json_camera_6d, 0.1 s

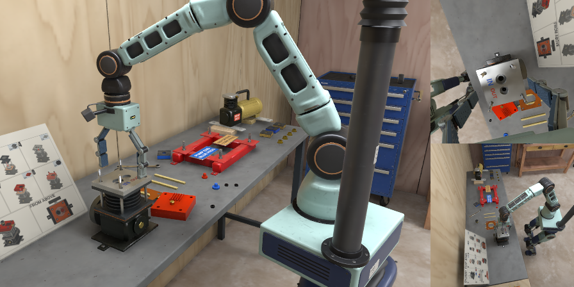R -249 69 997, -2 94 35, -86 -19 46, 124. Base. Camera 605, 2 -94 -34
{"arm": {"position": [-0.249, 0.069, 0.997], "rotation": [-0.501, 0.290, -0.815, -0.865, -0.194, 0.463], "gripper": 0.124}, "base": [0.000, 0.000, 0.000]}

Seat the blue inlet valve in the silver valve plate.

{"arm": {"position": [-0.233, 0.033, 1.003], "rotation": [-0.502, 0.289, -0.816, -0.865, -0.192, 0.464], "gripper": 0.111}, "base": [0.000, 0.000, 0.000]}
